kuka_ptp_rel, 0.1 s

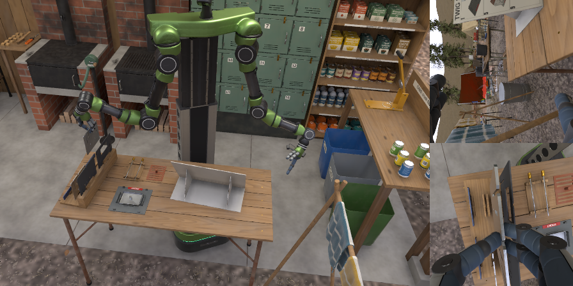R joints 97 13 109 -20 -95 -167, -24 -666 337, -8 20 -98, 51 85 13, 0, tips 0 -7 144, 12 7 146, -12 7 147. L joints 59 11 64 32 -92 -119, 413 418 160, 53 -81 -24, -14 20 -97, 126, tips 0 75 145, 12 -74 147, -12 -74 147. Torso joints 827. Base. Camera 1674 -557 1565, -72 28 -64, 33 94 4

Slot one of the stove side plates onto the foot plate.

R: PTP_REL {A1 -2.60, A2 -0.81, A3 2.48, A4 -1.37, A5 -2.26, A6 0.78}
